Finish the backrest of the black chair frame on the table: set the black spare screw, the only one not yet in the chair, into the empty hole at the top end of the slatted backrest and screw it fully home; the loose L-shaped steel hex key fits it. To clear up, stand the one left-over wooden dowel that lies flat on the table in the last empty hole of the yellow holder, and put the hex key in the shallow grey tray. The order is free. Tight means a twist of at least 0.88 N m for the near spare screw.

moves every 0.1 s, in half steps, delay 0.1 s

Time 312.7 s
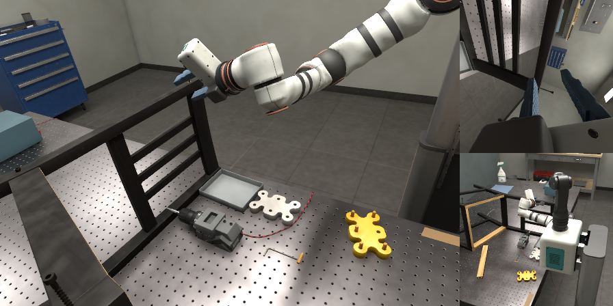C534 R472569416428544554439423482043e555566432

R513510489520480486500
R508504494510490492500
hold
hold
hold
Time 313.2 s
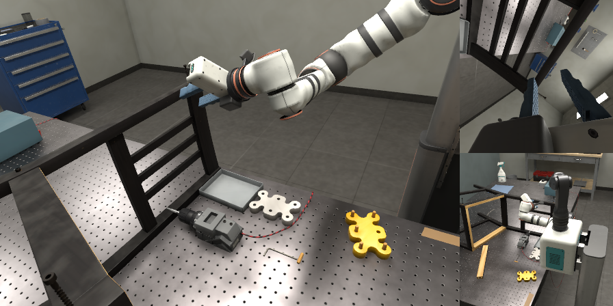C534 R474572413425544549435436458043e556567435

hold
R500498500
R498498500
hold
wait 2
R502498500502498499500
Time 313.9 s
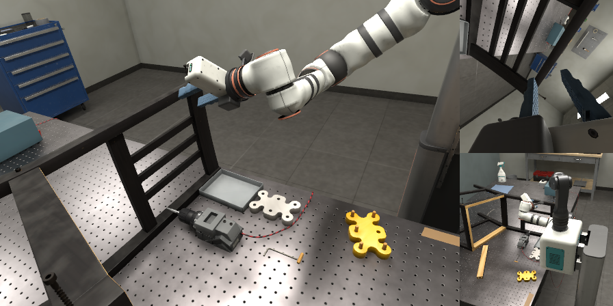C534 R474572413425544549435436459043e556567435

R500498502507494496500
R493500504519484490500
R484500507531474482500
R480500508543464475500
R476502505555454468500
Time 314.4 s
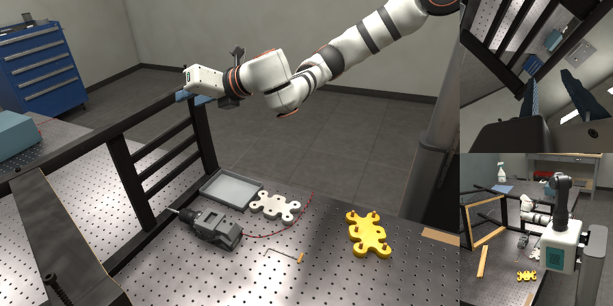C534 R470572414422544545438458434043e555563440

R475502500564444463500
R479504495571438461500
R482506488575434458500
R487510478578432456500
R494514474579430459500e482434514
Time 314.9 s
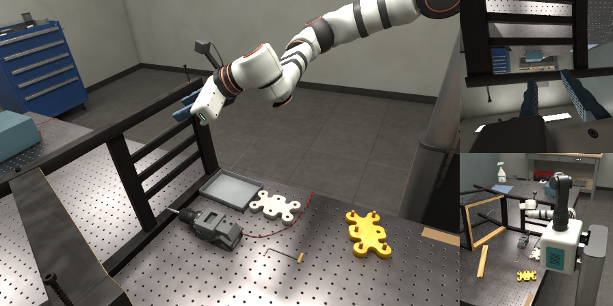C534 R464574413418549529487534407043e551548450

R499518469575430462500
R505522468570436465500e485430501
R511522470561442469500e483442492
R513522472549450472500e488454489
R514518476538460478500e491466486
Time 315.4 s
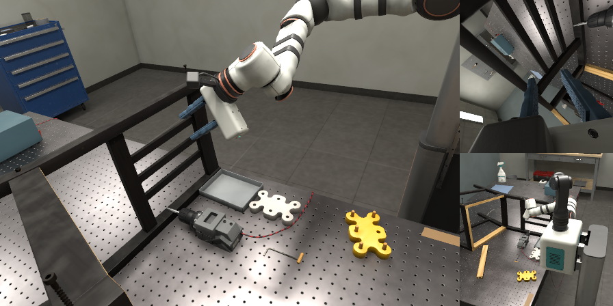C534 R465579406421559517545574450043e547533451

R512512484526474484500e494476490
R508506492514486491500e497488493
Re499496498
hold
hold
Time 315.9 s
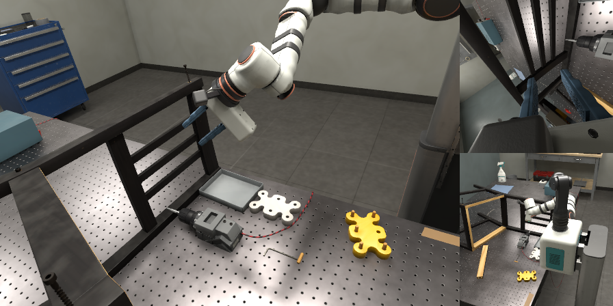C534 R467582403424564514559576473043e546527448

R515512487493498494500
R529526472485496484500
R541538456477496476500
R552546444470494470500
R561550438466494468500
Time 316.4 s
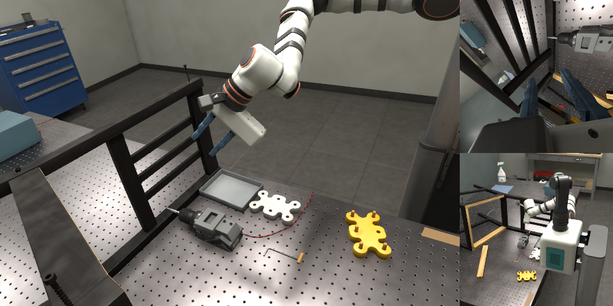C534 R475590394436577500571560464043e546527448

R568546438463496465500
R572542437463498463500
R574538437463500463500
R575530441465500465500
R570522446468502468500
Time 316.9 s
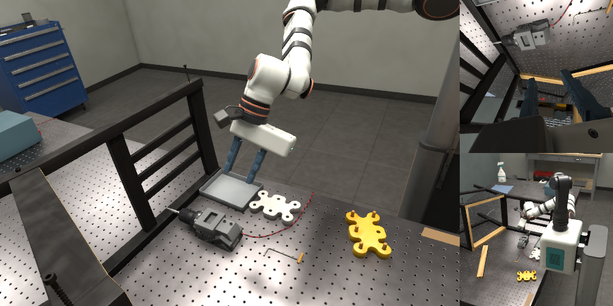C534 R492601379461588474584523451043e546526448

R555514459475502474500
R537508472484502482500
R520504484492500490500
hold
hold
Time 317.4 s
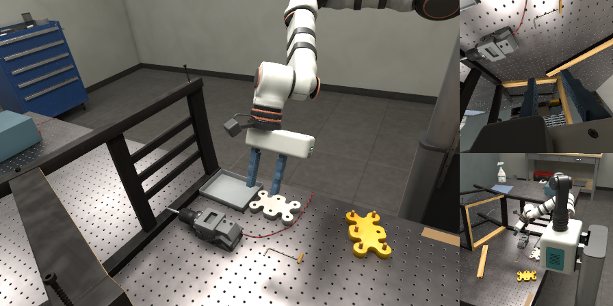C534 R502604371476589460585500448043e545524446

hold
hold
R504504499e501512504
R504516499e501524504
R502530499e500532502
R500540500e500540500
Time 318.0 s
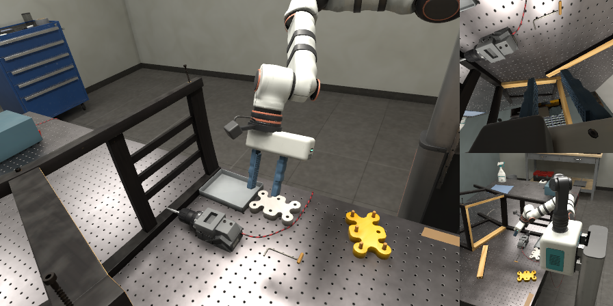C534 R502606371476588460586500448043e545528447

R500550498e497536493
R502558499e494526482
R502552499500500500500e496534491
R502544499e500542500
R502540500e500544502
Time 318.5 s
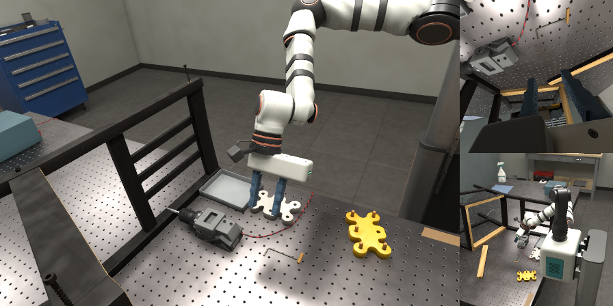C534 R502621371476588460586500448043e544538445

R502540500e500542502
R502542499e500542498
R502544499e500542498
R502542500e500546502
R502540500e501546504
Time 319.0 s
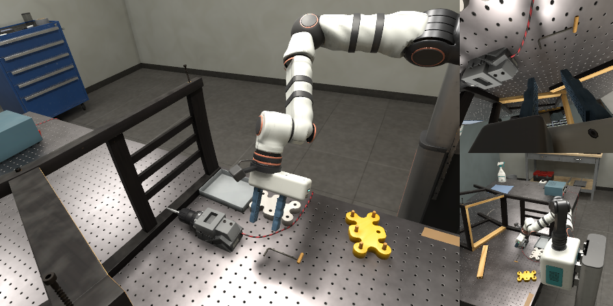C534 R502631371476588460586500448043e544548444

R504540499e501544502
R504538499e501546502
R502532499e504554511
R502520500e505548513
R502508500e503522507
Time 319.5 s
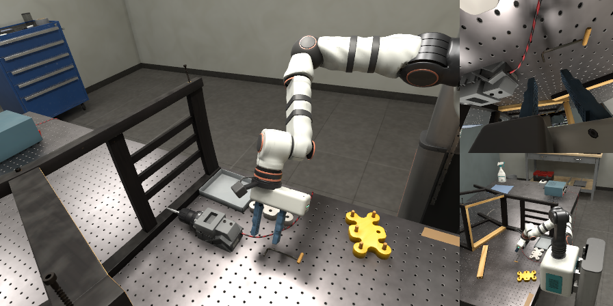C534 R502643371476588460586500448043e545564447

hold
hold
R509514496500500502485
R516530491500500502474
R519534488500500500500
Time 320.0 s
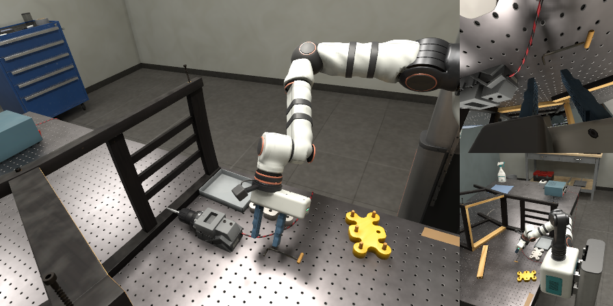C534 R502644371475588460585500448043e545563445

R517532490
R514526493
R509522496
R507516497
R504510499
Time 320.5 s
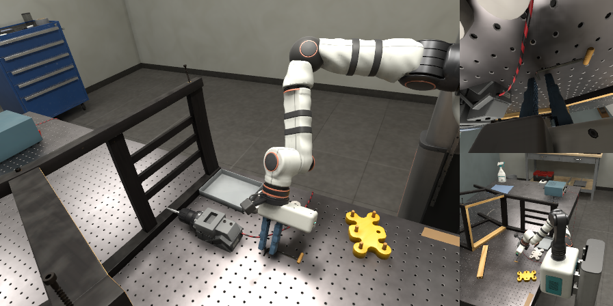C534 R506653368475588460585501448017e542558435

hold
hold
hold
R504500501500500498492
R504500501500500498492
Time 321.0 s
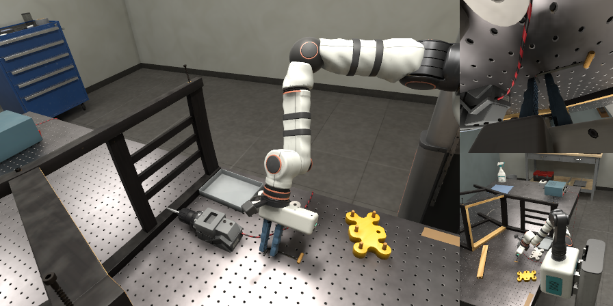C534 R506653368475588460585500448017e542558435

R502500499500500500483
hold
hold
R502500500
R502500500
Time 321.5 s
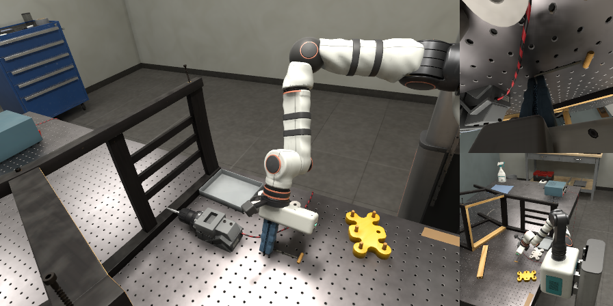C534 R506653368476588460585500448004e542558435

hold
hold
R500480500
R500460500
R501446502502506500500
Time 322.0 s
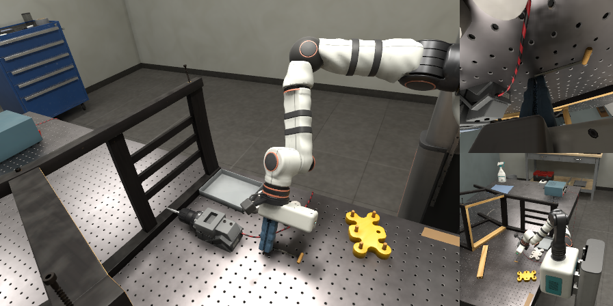C534 R506650368476588459585499448004e542558437

R501440506504516499500
R497442512505538497500
R491448521507560496500
R485448527506572499500
R480444532503574505500
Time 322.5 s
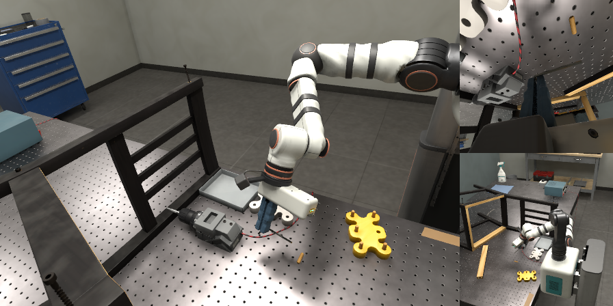C534 R504634373465590476557500418004e546564447

R475440535498574508500
R473436539495574513500
R470432542492574517500
R470432542489572520500
R467432544488570524500
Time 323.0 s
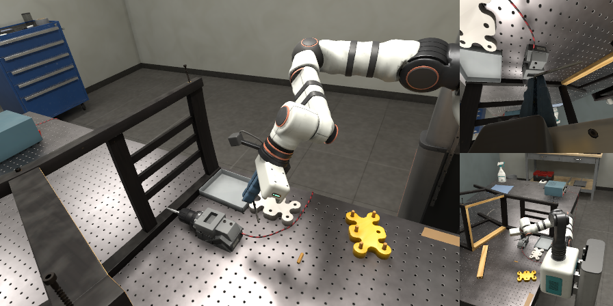C534 R497619382448586498498497400004e546562447

R467428546486570525500
R467426546482568527500
R469426546479566530500
R468426548478566532500
R468424550476564531500
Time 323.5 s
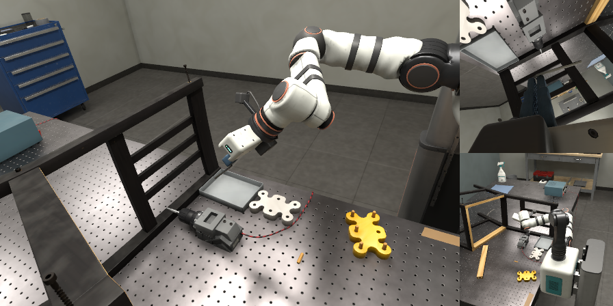C534 R488600394436573522442473423004e546555446

R468422548474562533500
R470424549471562534500
R470424549470560534500
R470422549467558536500
R473422547465556537500
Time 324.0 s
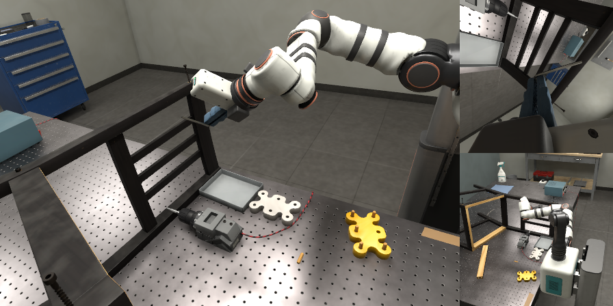C534 R478578409435562543426435482004e548544445

R473424547463554537500
R475424548459552536500
R475424548457550535500
R477424548457548537500
R479424546455546537500
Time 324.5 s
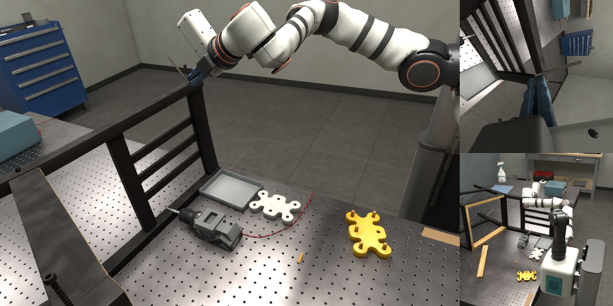C534 R471560421438560550453420537004e551537444

R481426547453544536500
R481426547450542538500
R483426547448540537500
R485428548448538537500
R488430551446538537500
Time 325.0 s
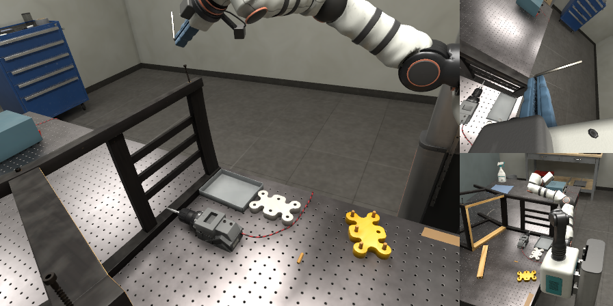C534 R465540434437562546502442581004e555530443

R490430551446536537500
R493434550447532535500
R495438548451528534500
R499450539461522528500
R502468525473514518500
